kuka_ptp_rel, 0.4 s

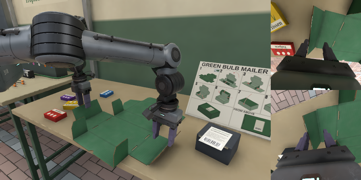R joints 99 34 -119 59 -75 22 81, 606 -366 83, -4 4 -100, -55 83 6, 50. L joints 103 13 -108 119 -69 3 49, 347 13 87, 2 -4 -100, 56 -83 4, 51. Torso joints 353. Base. Camera 374 -795 458, 28 89 -37, 95 -31 -3

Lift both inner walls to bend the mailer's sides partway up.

R: PTP_REL {A1 -5.77, A2 -8.45, A3 -7.40, A4 -22.18, A5 1.82, A6 10.56, A7 -11.23}
R: GRIP(66.2)
L: PTP_REL {A1 -2.87, A2 4.37, A3 -3.55, A4 5.90, A5 1.40, A6 -6.51, A7 0.29}
L: GRIP(50.0)
